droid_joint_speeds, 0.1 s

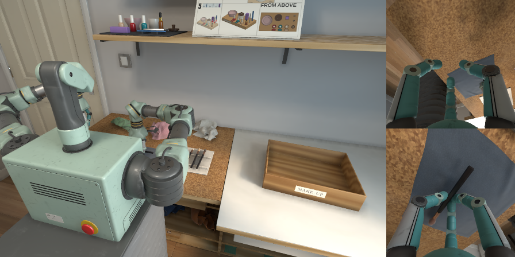R joints 91 -5 -97 74 -119 101 50, 493 110 27, 0 0 -100, -100 5 0, 6, tips 0 -15 147, 6 6 144, -7 6 144. L joints 100 65 -81 109 -129 134 -4, 429 370 171, 1 0 -100, 100 -1 1, 40, tips 0 28 147, 24 -14 146, -24 -14 146. Torso joints 267. Base. Camera -337 -390 666, 85 22 -47, 26 -97 1

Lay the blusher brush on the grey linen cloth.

[-0.03, -0.01, -0.01, -0.01, -0.01, -0.03, 0.01, 1.00, 0.000, 0.000, 0.000, 0.000, 0.000, 0.000, 0.000, 0.000, 0.000, 0.00, 0.00, 0.00, 0.00, 0.00, 0.00, 0.00, 0.72, 0.000, 0.000, 0.000, 0.000, 0.000, 0.000, 0.000, 0.000, 0.000, 0.000, 0.000, 0.000, 0.00]
